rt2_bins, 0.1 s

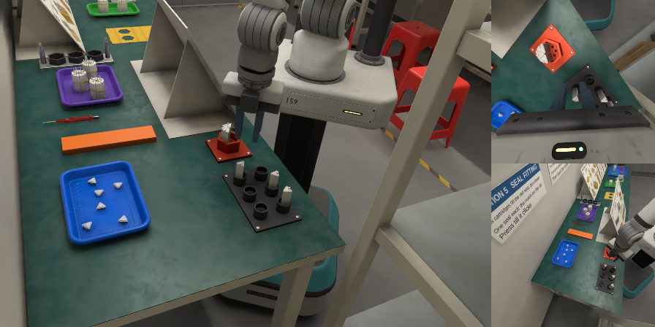R 421 -113 98, 0 -1 -100, 0 100 -1, 24. Camera 1114 -19 579, -77 -10 -62, -20 97 10

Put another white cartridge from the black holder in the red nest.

0 140 141 128 128 128 120 198
